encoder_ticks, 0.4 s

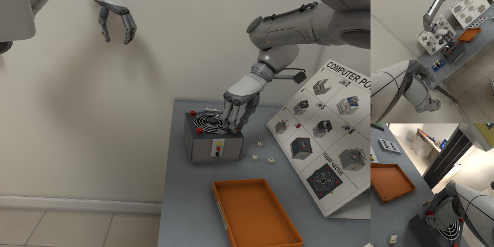R joints 58 45 -72 84 110 -89 -114, 540 -216 109, -4 3 -100, -94 35 4, 9, tips 16 37 134, 25 64 135, 6 61 135, -11 46 60. L joints 14 40 -4 133 65 -94 -9, 502 257 270, 0 0 -100, -56 83 0, 49, tips 13 -18 134, 25 -84 135, 6 -84 135, -11 -84 131. Torso joints 850. Base. Camera -1 -447 438, 69 52 -50, 63 -77 7
2710,2558,1225,3008,3301,1035,752,9,16,37,134,25,64,135,6,61,135,-11,46,60,2213,2498,2000,3566,2786,980,1943,49,13,-18,134,25,-84,135,6,-84,135,-11,-84,131,850,0,0,2048

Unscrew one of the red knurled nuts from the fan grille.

2767,2485,1131,3031,3174,881,459,0,15,46,131,25,58,133,6,58,134,-11,46,60,2213,2498,2000,3567,2786,980,1943,49,13,-18,134,25,-84,135,7,-84,135,-11,-84,131,850,0,0,2048
